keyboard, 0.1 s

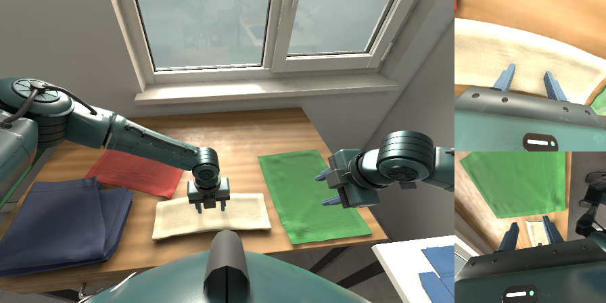R 240 414 271, -13 94 33, 7 34 -94, 50. L -49 557 300, 1 100 0, 99 -1 10, 60. Base. Head 0 46. Camera 1352, 0 72 70, 100 0 0

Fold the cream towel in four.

L> f1
